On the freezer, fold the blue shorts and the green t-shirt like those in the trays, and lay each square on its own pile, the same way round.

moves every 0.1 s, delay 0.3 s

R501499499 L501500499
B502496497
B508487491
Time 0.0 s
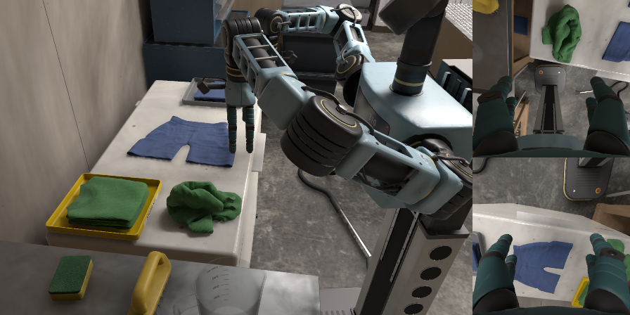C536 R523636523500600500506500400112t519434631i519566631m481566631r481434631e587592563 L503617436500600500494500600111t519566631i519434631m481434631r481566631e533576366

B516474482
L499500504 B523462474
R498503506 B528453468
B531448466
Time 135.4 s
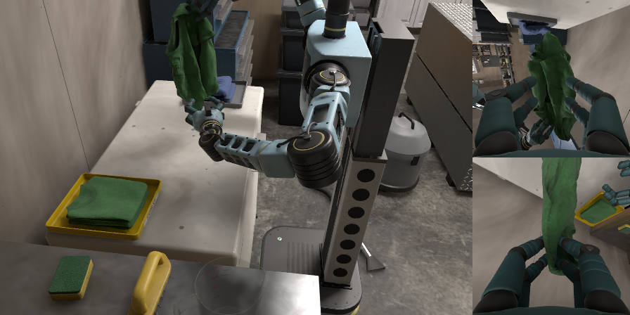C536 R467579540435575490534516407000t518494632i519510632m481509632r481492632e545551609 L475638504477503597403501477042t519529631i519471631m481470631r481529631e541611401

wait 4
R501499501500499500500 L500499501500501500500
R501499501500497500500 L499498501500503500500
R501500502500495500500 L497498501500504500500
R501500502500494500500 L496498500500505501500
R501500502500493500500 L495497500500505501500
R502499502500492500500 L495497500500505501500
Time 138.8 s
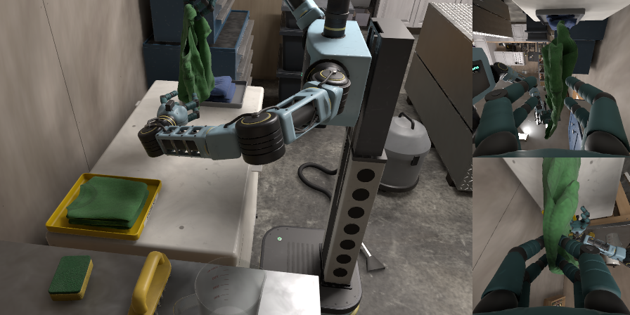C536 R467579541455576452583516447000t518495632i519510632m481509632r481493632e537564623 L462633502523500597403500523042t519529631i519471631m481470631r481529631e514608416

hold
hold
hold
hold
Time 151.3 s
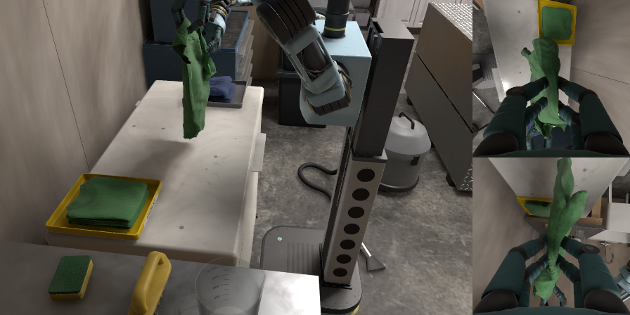C536 R473613548472553420596517477000t518495632i519510632m481509632r481493632e543594645 L467578500465593492407467513000t519509632i519493632m481488631r481503631e526553444

R501514473487500499500 L505488503489498501500e506491526
R501512475488500499500 L505489503490498501500e506493523
R501510477489499499500 L505491503492498501500
R501509480490500499500 L504492502493499500500
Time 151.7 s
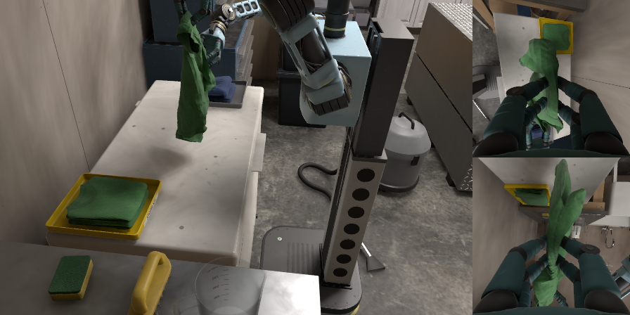C536 R473619540474538411597510476000t518495632i519510632m481509632r481493632e540601644 L469573501465591479407468516000t519509632i519493632m481488631r481503631e527550452

R501506486 L503495501495499500500
R501503492
R501500496499500500500
hold
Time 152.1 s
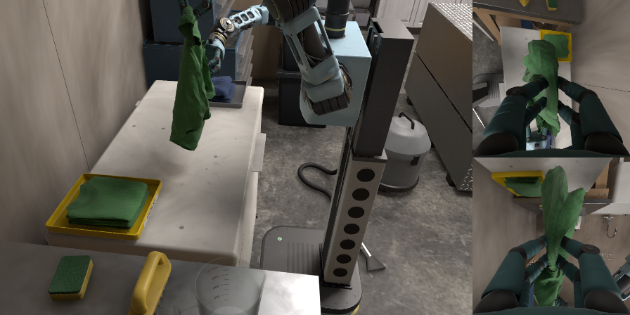C536 R473622532475527407597505475000t518495632i519510632m481509632r481493632e536606642 L470570502465588469406469517000t519509632i519493632m481488631r481503631e528548459

R501500499
hold
hold
Rt500528481i500459469m500460469r500539469
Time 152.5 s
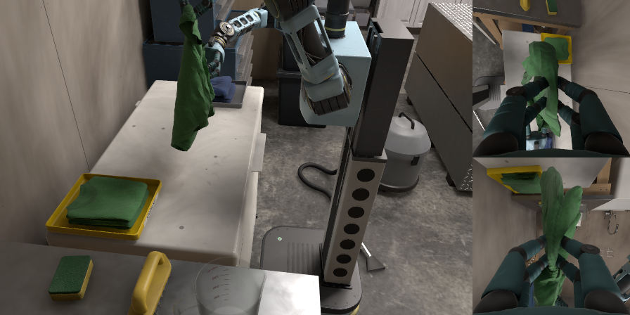C536 R473623530475524406597504475000t518495632i519510632m481509632r481493632e535608642 L470569503466588466406470517000t519509632i519493632m481488631r481503631e528548461

Rt500512491i500475484m500477484r500522484
Rt500488499i500503497m500505497r500493497
Rt500476500i500519499m500520499r500478499
Rt500475500i500523500m500523500r500475500
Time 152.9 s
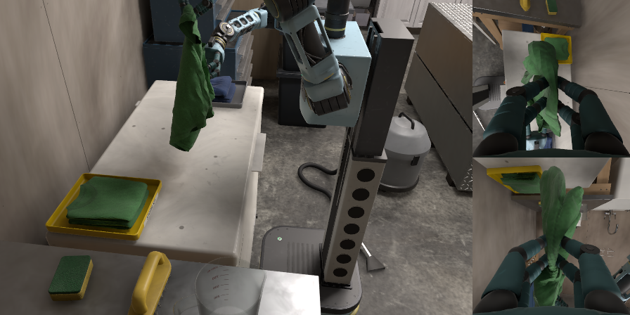C536 R473623530475524406597504475000t518495632i519511632m481509632r481493632e535608642 L470569503466588466406470517000t519509632i519493632m481488631r481503631e528548461

Ri500520501
Rt500494500i500509500m500509500r500491500
Ri500502500m500502500r500498500
Rt500502500m500499500r500501500
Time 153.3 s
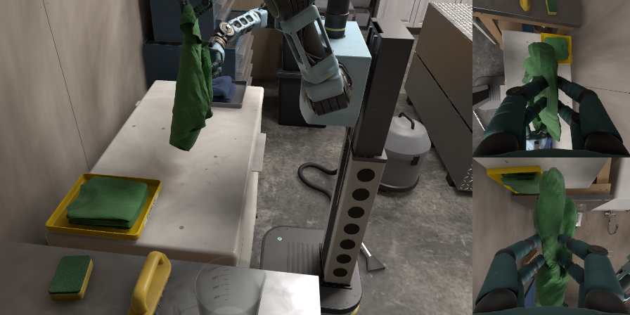C536 R473623530475524406597504475037t518472631i519525631m481525631r481474631e535608642 L470569503466588466406470517000t519509632i519493632m481488631r481503631e528548461

Ri500499500
R502500501499500500500r500501500
R503501505498500500500
R505503510496500500500
